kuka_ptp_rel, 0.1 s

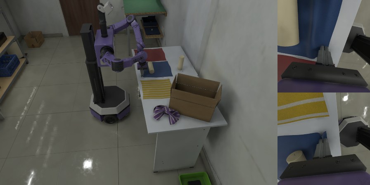R joints 136 68 40 130 72 90 117, 390 -263 13, 0 0 -100, -100 0 0, 2. L joints 119 1 64 97 98 75 -28, 394 -78 13, 0 0 -100, -100 0 0, 2. Torso joints 560. Base. Camera 240 -1696 1102, 6 73 -68, 100 -9 -1

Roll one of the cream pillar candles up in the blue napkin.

R: GRIP(5.5)
L: PTP_REL {A1 0.39, A2 0.20, A3 0.31, A4 0.08, A5 0.17, A6 0.48, A7 -0.27}
L: GRIP(3.9)
